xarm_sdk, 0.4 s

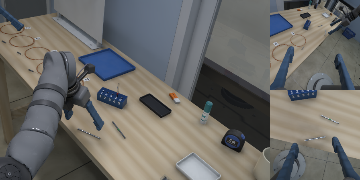R 583 -70 81, 33 14 -93, 66 -74 12, 103. L 400 311 220, 54 -62 -57, -63 -75 21, 124. Camera 367 -788 770, 38 71 -59, 92 -38 13
right.set_servo_cartesian([583.1, -70.5, 81.3, 172.4, -19.9, 44.3])
right.set_gripper_position(706)
left.set_servo_cartesian([399.5, 310.7, 220.3, 159.5, -52.7, -23.6])
left.set_gripper_position(850)

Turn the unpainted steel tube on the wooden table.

right.set_servo_cartesian([604.9, -61.0, 33.2, 178.9, -20.1, 43.0])
